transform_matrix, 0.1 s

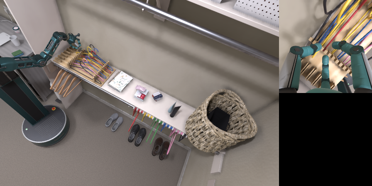R 123 675 1183, 26 39 -88, 37 -89 -29, 33, tips 0 -20 152, 23 14 152, -23 13 153. Base. Camera 1245 -19 2320, -24 50 -83, 78 61 14
matrix: 0.894 0.366 0.260 0.123 0.248 -0.885 0.393 0.675 0.374 -0.287 -0.882 1.183; gripper: 0.033; thumb: 0.000 -0.020 0.152; index: 0.023 0.014 0.152; middle: -0.023 0.013 0.153
base: 0.000 0.000 0.000

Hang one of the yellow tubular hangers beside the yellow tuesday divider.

matrix: 0.919 0.278 0.278 0.130 0.173 -0.921 0.350 0.695 0.354 -0.274 -0.894 1.173; thumb: 0.000 -0.019 0.152; middle: -0.024 0.013 0.153
